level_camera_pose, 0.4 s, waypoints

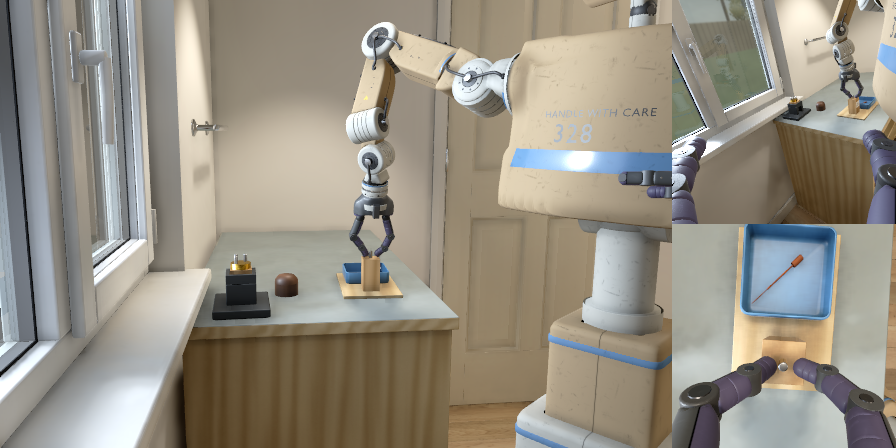R 85 286 1354, -2 96 27, 99 0 10, 13, tips 0 -14 146, 0 15 146. L 381 67 708, -77 7 63, 63 18 75, 126, tips 0 75 146, 0 -74 147. Base. Camera 389, 0 16 99, 100 0 0
R521571589498596527599500510013t500500500i500500500 L595517427423507563563518575126t500500500i500500500 B500500500

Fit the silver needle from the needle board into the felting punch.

R521571589497596527599500510009t500507500i500503500
